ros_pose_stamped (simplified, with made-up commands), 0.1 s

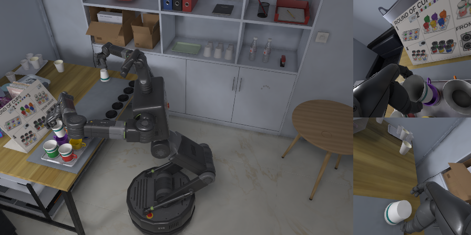R 436 -798 884, 0 0 -100, 71 -71 0, 78, tips 15 0 125, 24 93 126, 6 93 126, -10 41 66, -22 39 60. L 599 -61 918, -1 0 -100, -99 -17 1, 61, tips 15 -8 124, 24 -83 125, 6 -84 125, -9 -40 59, -21 -40 54. Base. Camera -85 1235 2094, -3 -75 -66, -100 5 -1
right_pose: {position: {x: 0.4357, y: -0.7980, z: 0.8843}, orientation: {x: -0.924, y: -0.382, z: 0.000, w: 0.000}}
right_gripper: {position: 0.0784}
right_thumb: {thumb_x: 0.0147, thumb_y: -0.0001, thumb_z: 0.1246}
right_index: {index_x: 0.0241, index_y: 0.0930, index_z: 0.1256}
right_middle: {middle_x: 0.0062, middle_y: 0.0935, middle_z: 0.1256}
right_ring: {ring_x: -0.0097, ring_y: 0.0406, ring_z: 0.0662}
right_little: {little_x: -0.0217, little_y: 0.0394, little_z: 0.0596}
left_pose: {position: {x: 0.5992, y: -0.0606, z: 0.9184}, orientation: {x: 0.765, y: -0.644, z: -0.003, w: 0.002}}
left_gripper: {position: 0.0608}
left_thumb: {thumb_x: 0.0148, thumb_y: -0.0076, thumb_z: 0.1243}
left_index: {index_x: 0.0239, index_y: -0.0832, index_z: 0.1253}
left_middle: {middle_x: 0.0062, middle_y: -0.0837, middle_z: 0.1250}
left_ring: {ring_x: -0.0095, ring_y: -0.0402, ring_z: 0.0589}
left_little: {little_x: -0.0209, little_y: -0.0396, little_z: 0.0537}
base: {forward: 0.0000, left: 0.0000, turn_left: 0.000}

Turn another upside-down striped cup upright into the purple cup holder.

right_pose: {position: {x: 0.4359, y: -0.7982, z: 0.8843}, orientation: {x: -0.924, y: -0.382, z: 0.000, w: 0.000}}
right_gripper: {position: 0.0789}
right_thumb: {thumb_x: 0.0148, thumb_y: 0.0000, thumb_z: 0.1246}
right_index: {index_x: 0.0241, index_y: 0.0932, index_z: 0.1256}
right_middle: {middle_x: 0.0062, middle_y: 0.0936, middle_z: 0.1257}
right_ring: {ring_x: -0.0097, ring_y: 0.0406, ring_z: 0.0664}
right_little: {little_x: -0.0214, little_y: 0.0394, little_z: 0.0588}
left_pose: {position: {x: 0.6001, y: -0.0607, z: 0.9180}, orientation: {x: 0.765, y: -0.644, z: -0.002, w: -0.002}}
left_gripper: {position: 0.0595}
left_thumb: {thumb_x: 0.0158, thumb_y: -0.0089, thumb_z: 0.1246}
left_index: {index_x: 0.0238, index_y: -0.0815, index_z: 0.1258}
left_middle: {middle_x: 0.0062, middle_y: -0.0847, middle_z: 0.1250}
left_ring: {ring_x: -0.0105, ring_y: -0.0412, ring_z: 0.0609}
left_little: {little_x: -0.0210, little_y: -0.0406, little_z: 0.0547}
